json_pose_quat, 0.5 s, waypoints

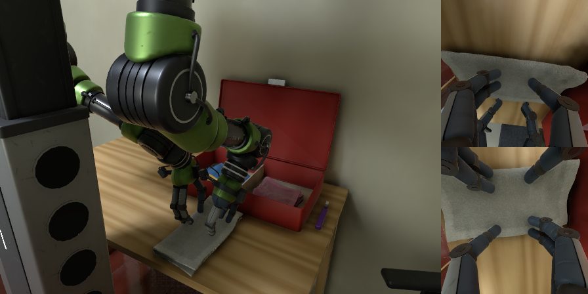R 222 -155 48, 5 24 -97, 99 11 8, 44, tips 0 -31 145, 12 30 147, -12 30 147. L 213 -75 48, -3 -23 -97, 99 12 -6, 44, tips 0 31 146, 12 -30 147, -12 -30 147. Base. Camera -294 -544 527, 74 56 -39, 61 -79 2
{"right": {"position": [0.222, -0.155, 0.048], "rotation": [0.060, -0.657, -0.744, -0.107], "gripper": 0.044, "thumb": [0.000, -0.031, 0.145], "index": [0.012, 0.030, 0.147], "middle": [-0.012, 0.030, 0.147]}, "left": {"position": [0.213, -0.075, 0.048], "rotation": [0.067, 0.658, 0.744, -0.098], "gripper": 0.044, "thumb": [0.000, 0.031, 0.146], "index": [0.012, -0.030, 0.147], "middle": [-0.012, -0.030, 0.147]}, "base": [0.000, 0.000, 0.000]}

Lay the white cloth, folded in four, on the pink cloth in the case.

{"right": {"position": [0.220, -0.157, 0.023], "rotation": [0.070, -0.661, -0.740, -0.101], "gripper": 0.045, "middle": [-0.012, 0.031, 0.147]}, "left": {"position": [0.212, -0.076, 0.023], "rotation": [0.070, 0.661, 0.740, -0.101], "thumb": [0.000, 0.032, 0.146]}}
